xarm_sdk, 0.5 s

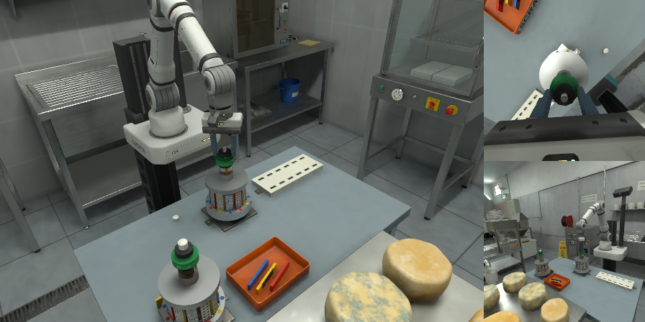R 548 -62 243, -1 0 -100, -73 -69 0, 46. Base. Camera 1273 -574 777, -66 52 -54, 64 77 -4
arm.set_servo_cartesian([547.9, -61.9, 243.0, 179.8, 0.3, -46.6])
arm.set_gripper_position(356)
base.move(0.0, 0.0, 0.0)

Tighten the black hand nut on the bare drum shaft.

arm.set_servo_cartesian([547.7, -61.9, 242.4, 180.3, 0.3, 22.1])
base.move(-0.1, 0.0, 0.0)
